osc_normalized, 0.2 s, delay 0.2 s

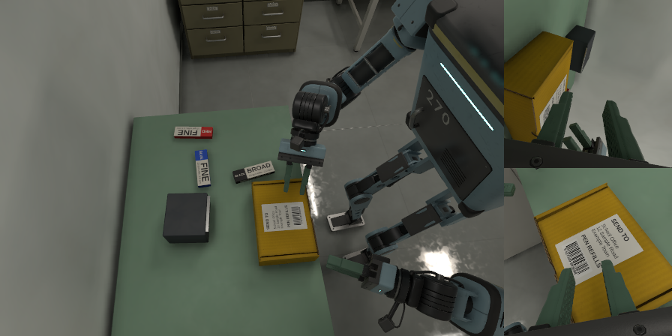R 455 -5 122, 31 64 -70, 90 -43 1, 31. L 434 196 134, 80 -58 -16, 17 -4 98, 35. Base. Camera 644 282 837, -12 -46 -88, -97 26 0

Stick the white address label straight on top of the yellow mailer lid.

[-0.053, -0.213, 0.072, 0.000, 0.000, 0.000, -0.27, 0.000, 0.000, 0.000, 0.000, 0.000, 0.000, 0.37, 0.000, 0.000, 0.000]
